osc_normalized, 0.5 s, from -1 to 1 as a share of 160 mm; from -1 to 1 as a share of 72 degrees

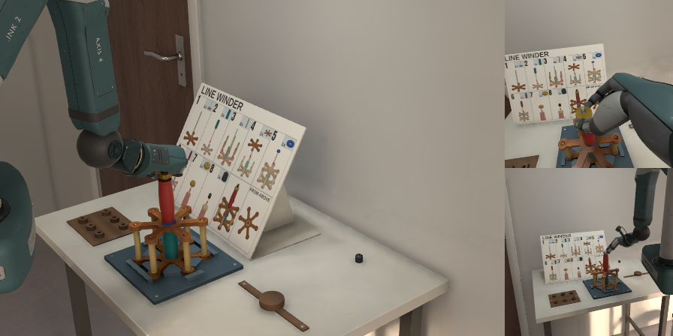R 409 312 972, 8 72 -69, 99 -11 0, 13, tips 15 26 125, 15 65 125, 7 44 64. Camera 184 -971 1538, 28 87 -40, 95 -31 -3

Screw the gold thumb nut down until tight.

[-0.002, -0.002, 0.007, 0.005, 0.002, -0.003, 1.00, -0.008, -0.053, 0.012, -0.004, 0.048, 0.011, 0.000, 0.006, -0.004]
